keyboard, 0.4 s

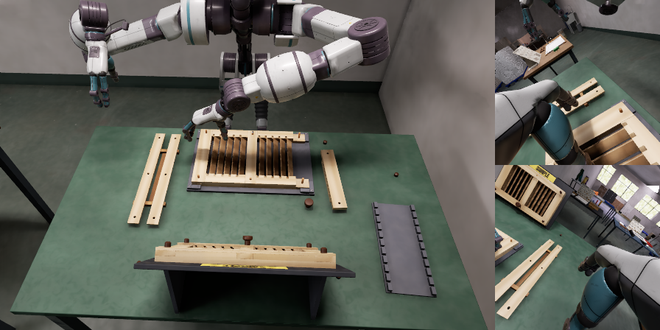R -500 777 1013, 0 100 0, -4 0 -100, 119, tips 21 -14 152, 30 130 154, 6 130 155. L -152 933 933, -1 100 3, 100 1 -4, 114, tips 21 7 153, 33 -127 155, 9 -127 155. Base. Camera 1055, 0 76 65, 100 0 0

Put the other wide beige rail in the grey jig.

L> d97 r1 s25 q1 x32 thumb 0 -14 0 index 0 14 0 middle 0 14 0
